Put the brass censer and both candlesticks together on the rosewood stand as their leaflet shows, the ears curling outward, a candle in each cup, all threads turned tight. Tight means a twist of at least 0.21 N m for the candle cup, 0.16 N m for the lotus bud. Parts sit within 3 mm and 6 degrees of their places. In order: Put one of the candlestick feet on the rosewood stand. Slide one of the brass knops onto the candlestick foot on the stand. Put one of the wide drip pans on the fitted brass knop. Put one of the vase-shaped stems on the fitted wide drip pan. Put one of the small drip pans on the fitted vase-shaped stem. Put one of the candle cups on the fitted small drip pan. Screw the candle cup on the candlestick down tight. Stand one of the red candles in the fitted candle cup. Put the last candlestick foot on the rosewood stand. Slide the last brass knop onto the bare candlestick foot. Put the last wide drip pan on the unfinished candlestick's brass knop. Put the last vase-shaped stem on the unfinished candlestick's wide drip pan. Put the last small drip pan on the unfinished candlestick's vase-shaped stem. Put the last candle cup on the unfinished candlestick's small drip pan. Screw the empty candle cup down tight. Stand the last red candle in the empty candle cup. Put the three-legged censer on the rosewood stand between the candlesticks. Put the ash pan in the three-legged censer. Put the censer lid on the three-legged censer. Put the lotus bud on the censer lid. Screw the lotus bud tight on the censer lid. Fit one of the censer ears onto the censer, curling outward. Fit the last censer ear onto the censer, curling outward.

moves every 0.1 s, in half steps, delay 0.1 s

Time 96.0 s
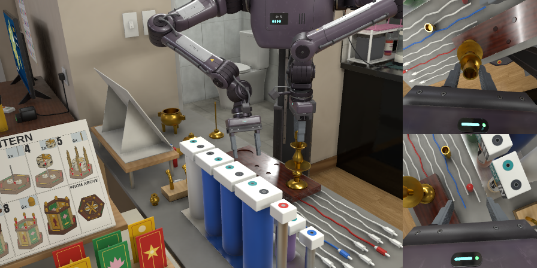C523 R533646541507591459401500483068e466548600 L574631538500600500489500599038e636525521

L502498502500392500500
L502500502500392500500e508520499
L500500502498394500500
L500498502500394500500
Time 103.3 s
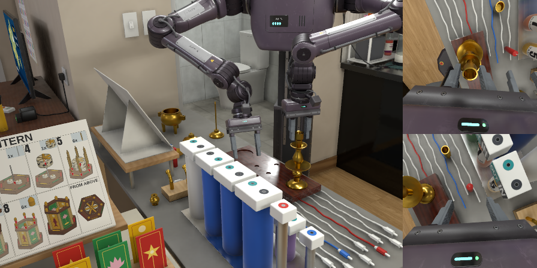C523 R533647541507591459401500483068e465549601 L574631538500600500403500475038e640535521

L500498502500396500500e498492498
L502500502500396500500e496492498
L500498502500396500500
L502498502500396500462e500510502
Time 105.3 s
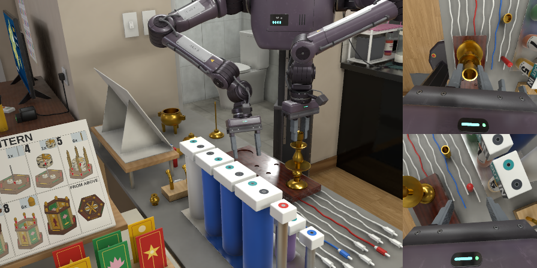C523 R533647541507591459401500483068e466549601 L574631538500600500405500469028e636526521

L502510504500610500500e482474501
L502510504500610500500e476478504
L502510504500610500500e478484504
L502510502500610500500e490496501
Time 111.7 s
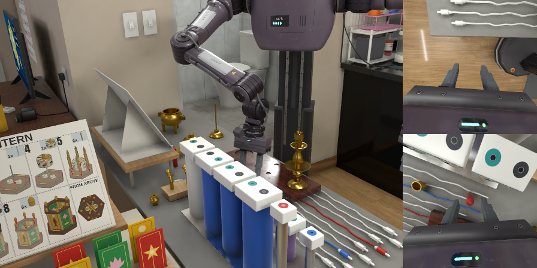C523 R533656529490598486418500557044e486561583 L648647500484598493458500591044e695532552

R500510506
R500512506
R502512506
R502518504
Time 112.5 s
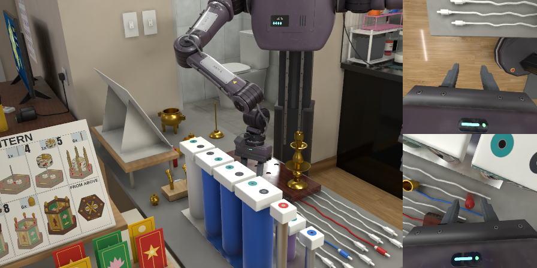C523 R534666530490599486418499558044e488564583 L648647500484598493458500591044e695532552

R498524502498500498460
R498512502498500498460
R498506502500500500460
hold
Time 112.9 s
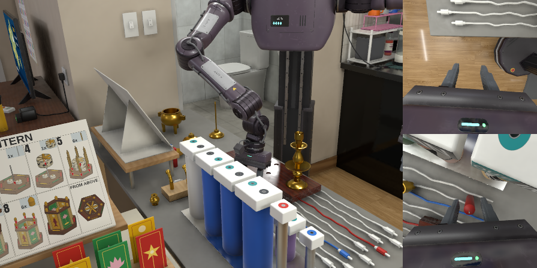C523 R534670530490598486418500557044e489566584 L648647500484598493458500591044e695532552

hold
R500498502500500500465
hold
hold
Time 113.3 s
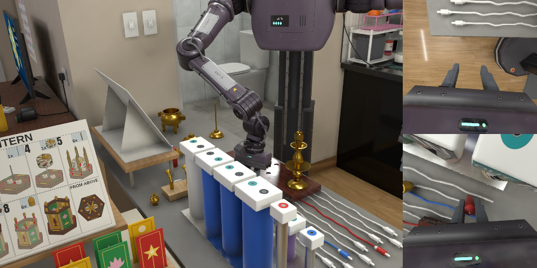C523 R534671530490599486418500557019e490567584 L648647500484598493458500591044e695532552

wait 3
R498478504
R502456504
R508432503500498500500
R521416506500496500500
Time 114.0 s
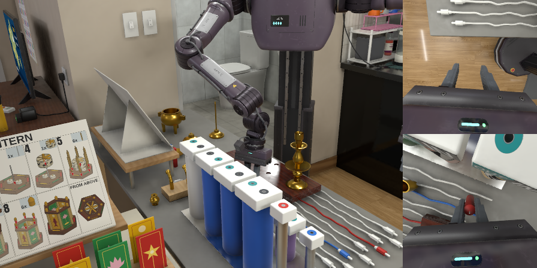C523 R534666530490598486418500558018e488565584 L648647500484598493458500591044e695532552

R533408509500492500500
R543410511500490500500e509456467
R551410510500490500500e518434452
R551410512502490500500e524418448
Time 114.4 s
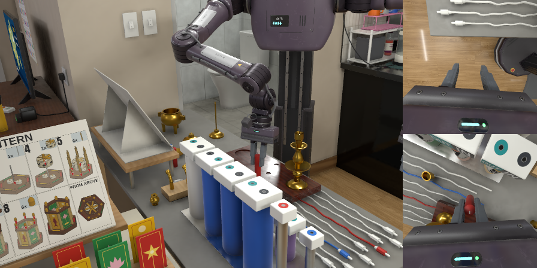C523 R541647531491598485415501553018e487558580 L648647500484598493458500591044e695532552

R551412514502490500500e530408449
R549412512500490500500e537402455
R549412512500488500500e541396463
R549414514502488500500e546396470
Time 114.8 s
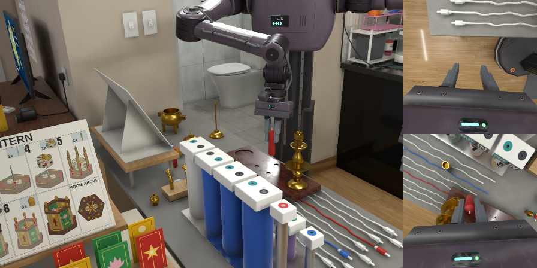C523 R553628533492598484411501546018e492538570 L648648500484598493458500591044e695532552

R547418512502490500500e547404480
R543426511500492500500e541410491
R541446511500492500500e542430495
R539464511500494500500e542450495 L498496502
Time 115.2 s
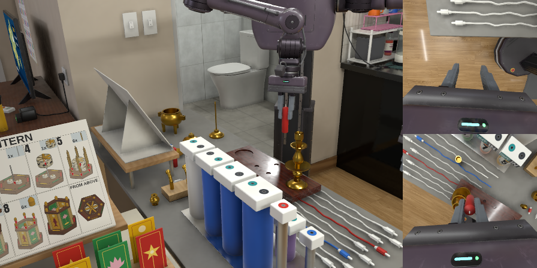C523 R563610536493598484408500539018e501516566 L648648500484598493458500591044e695532551

R539484511500494500500e544464494
R537500509e544472494
R527514506500498498500e532494493
R512520505500498498500
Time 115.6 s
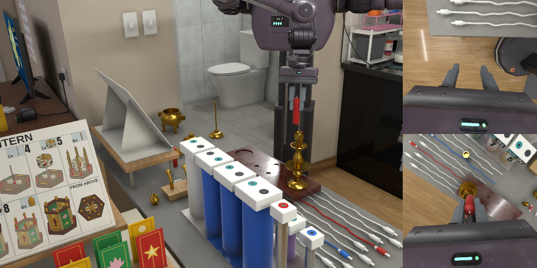C523 R572606538494598484406500535018e511507565 L648647500484598493458500591044e695532552

R502514504
hold
R498500504
hold
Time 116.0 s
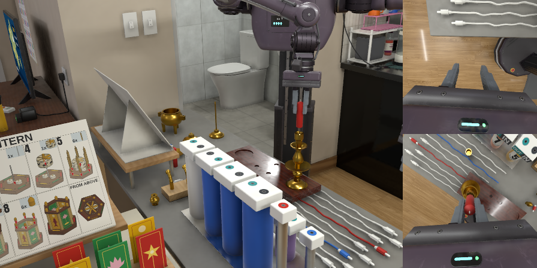C523 R574609538495599484406501535018e513508564 L647647500484598493458500591044e695532552

hold
hold
R500498502
R500500502500500502500
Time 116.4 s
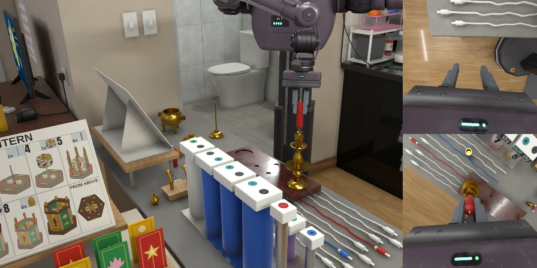C523 R574609538495598484406501535018e513508564 L648647500484598493458500591044e695532552

R500506502
R500512502
R498518502
R498524502
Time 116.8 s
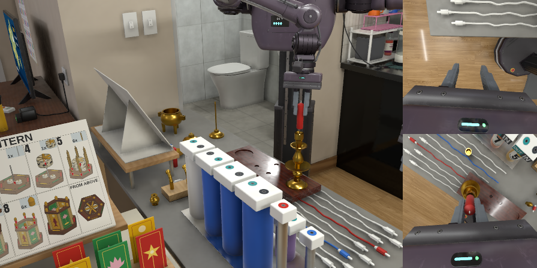C523 R574611538494598484406500535018e514509563 L648647500484598493458500591044e695532552

R498522502
R498514502
R498506504
hold
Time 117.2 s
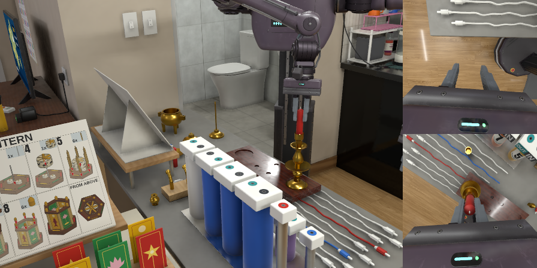C523 R574615537494598484406500535018e515512563 L648647500484598493458500591044e695532552

hold
hold
R498508502
R498516502
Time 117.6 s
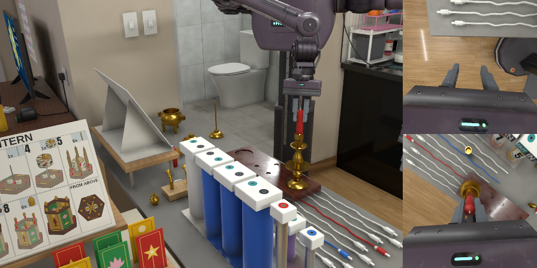C523 R574616538494598484406500535018e515512562 L648647500484598493458500591044e695532552

R500516502
R500512502
R498506504
hold
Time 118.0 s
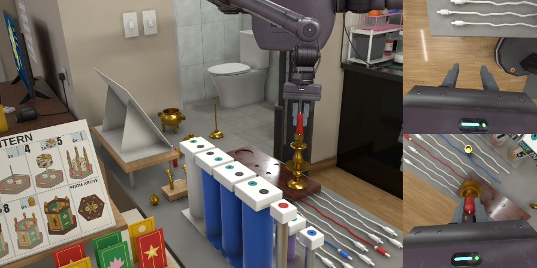C523 R574619538494598484406499535018e515514562 L648647500484598493458500591044e695532552

R498500502
hold
R498500502500500500520
hold
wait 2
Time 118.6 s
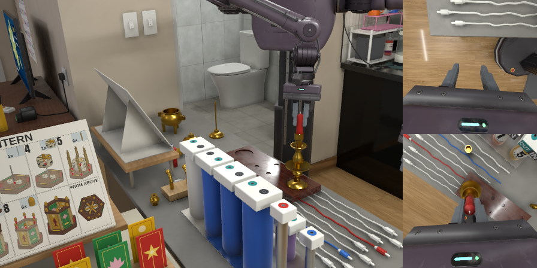C523 R574619538494599484406500534018e515514562 L648647500484598493458500591044e695532552

hold
hold
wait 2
R498478502 L487486507
R498452502500500498500 L469474515
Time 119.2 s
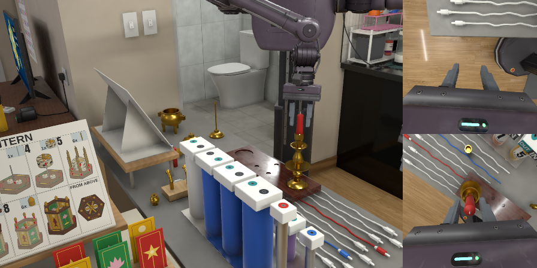C523 R574619538494598484406500534038e515515562 L648647500484598493458500591044e695532552

R498428504 L452458522
R498414506e493450515 L438448527e495486488
R500426504e501440518 L432442528
R498448502e509446517 L430442528
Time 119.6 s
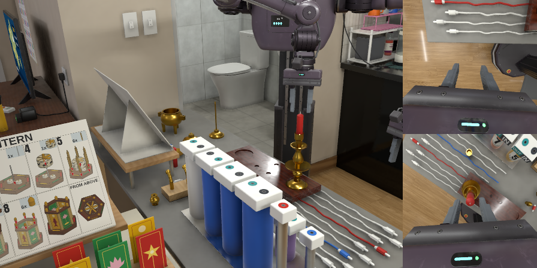C523 R574605538495599484406501534038e512506565 L638639504484598493458500591044e696530552

R500474502 L430442530
R500492502 L430440530
L430444528
L434448525
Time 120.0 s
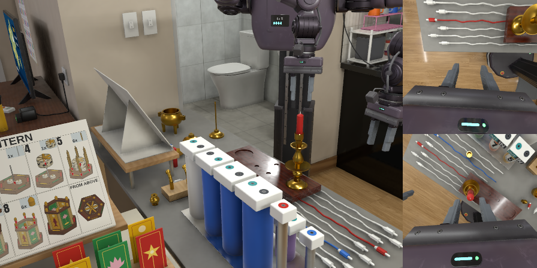C523 R574598538494599484406500534038e513499567 L623626510484598493458500591044e693528548

L452460522
L467472517
L483484509
hold
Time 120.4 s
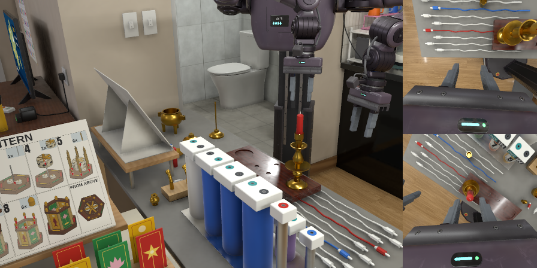C523 R574598538494599484406500535038e513499567 L612618514484598493458500591044e688526543

hold
hold
hold
hold
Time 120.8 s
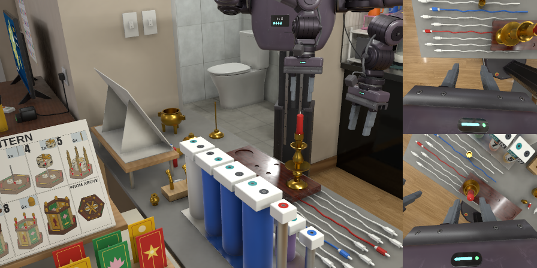C523 R574598537494599484406500534038e513499567 L611617514484598493458500591044e688525543

R496498504
hold
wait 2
B500500498
B500500492
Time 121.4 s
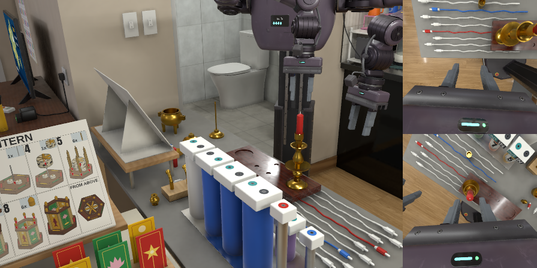C523 R574598538494599484406500535038e513499567 L611617514484598493458500591044e688525543

B500500482
B500500473
B501500464
B501499456
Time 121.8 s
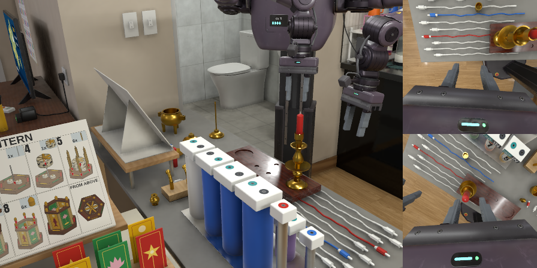C523 R569598538494599484408500539038e510499571 L605617513484598494463500593044e683525538

B501499448
B500500442
B500500436
B501500430
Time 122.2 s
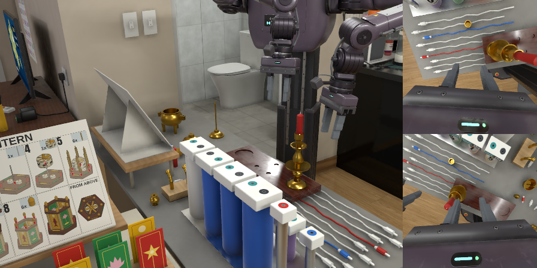C523 R554598542491599485415500553038e501499583 L586617511483598496477500597044e667525524

B501499426
B501499423
B501499421
B501500420
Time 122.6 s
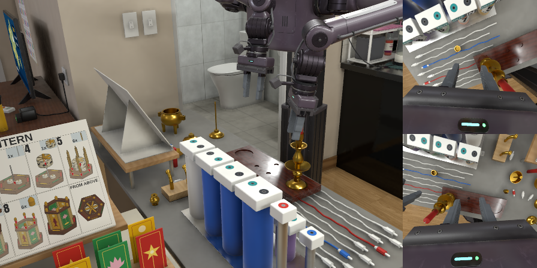C523 R535598552488599488429500570038e492499604 L559617515483598500500500600044e641525509

L502498504 B501500420
B501500421
B501499424
B501499427
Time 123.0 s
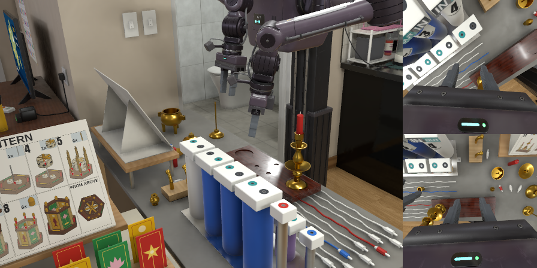C523 R517598567486599491448500586038e488499628 L531617525483598505524500597044e609525499

B501499431
B500500437
B500500443
B501500450
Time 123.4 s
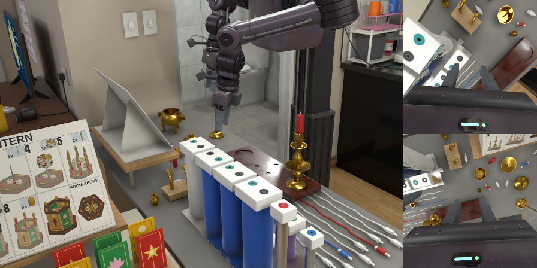C523 R504598583484599494468500595038e489499649 L509617539485599508544500590044e580525497

B501500458
B500500466
B500499475
B500499484
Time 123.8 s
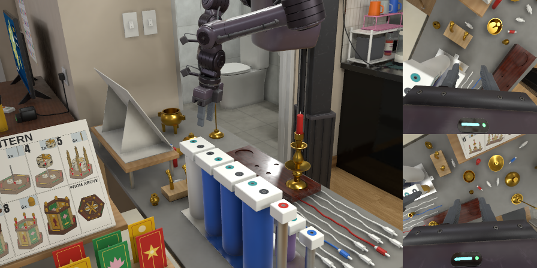C523 R498598594483599496481500598038e492499661 L498617550486599510556500583044e562525499

hold
hold
hold
hold
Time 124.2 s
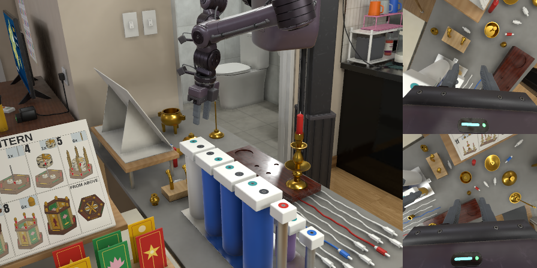C523 R497598597483599497483500599038e493499664 L496617553486599510558500581044e559525500

hold
hold
hold
hold
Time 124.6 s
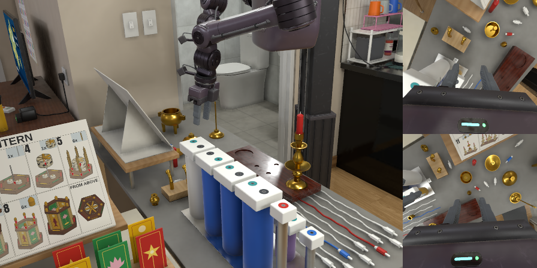C523 R497598597483599497483500599038e493499664 L496617553486598510558500581044e559525500

hold
R489500515
R473502532
R456504552
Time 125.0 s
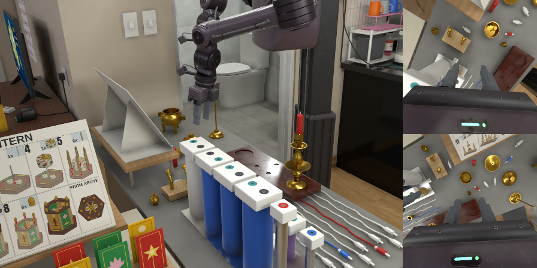C523 R496598598483599497483500599038e493499666 L496617553486598510558500581044e559525500

R443506565 L501498508498500500496
R435506569 L504500526500506502500
R436506571 L508502550502512504500
R436506571 L512506575502518504500
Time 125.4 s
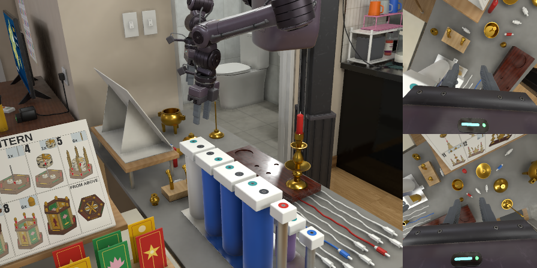C523 R484600610483599497483500599038e490499679 L496617555486598511559500580044e557525501

R436504571e504498554 L514506597504524504500
R435504569 L515508609504528506500
R439504565 L515508611504528506500
R456504550 L517508611506528504500e425508542
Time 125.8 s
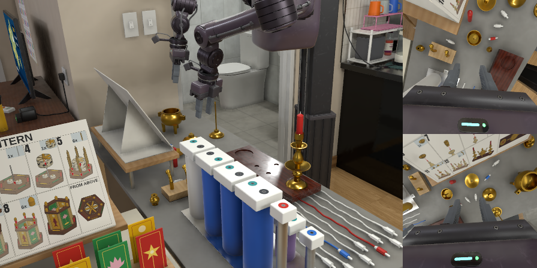C523 R469601625483599497483500599038e491499693 L498619574485598516572500569040e546527505

R471502532 L515508611506528504500e422508550
R487500517 L517510609506526505500e426514558
L519508609506526505500e429514562
R504498500 L517506609506528504500
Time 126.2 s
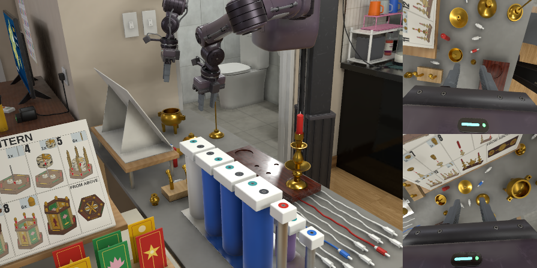C523 R462602633484599497483501599038e491500699 L501622599486596523585500552040e529529516

L517508609506528502500
L517508609508528503500
L517508609508528503500
L517508609508526501500
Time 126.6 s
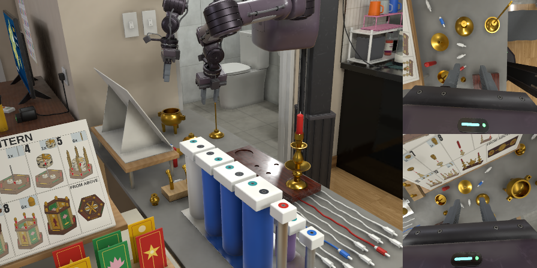C523 R462602633483599497483500599038e491500699 L504624623489595530594500533040e515533532

L519508609508526501500
L519508607508528501500
L519508607506528502500
L518508601506526502500
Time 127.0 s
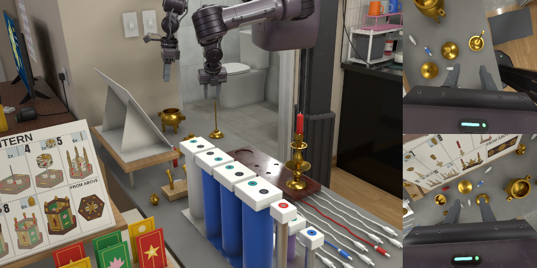C523 R462602633483599497483500599038e491500699 L507626647496593537599500513040e507538551

L518508593508524501500
L514514573506518502500
L510522551504514500500
L506530528
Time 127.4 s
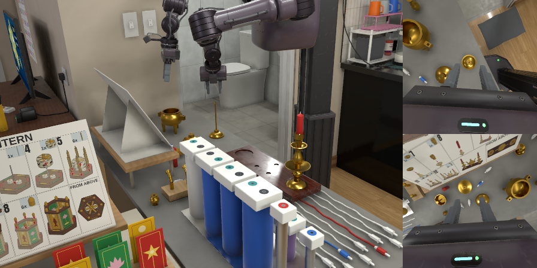C523 R462602633483599497483501599038e491500699 L510629668502591541600500495040e505542568

L505534510502502500500
L502520502
L502506498
hold
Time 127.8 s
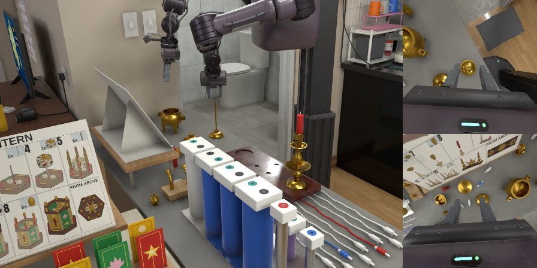C523 R462602633483599497483501599038e491500699 L511635672504591542600500491040e505546573

hold
hold
hold
R502498496 L504498496
R504498494 L504498494
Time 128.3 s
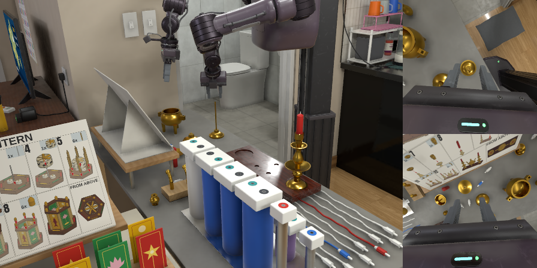C523 R462602633483599497483501599038e491500699 L511635672504591542600500491040e505546573

R504498494
hold
hold
L502502500
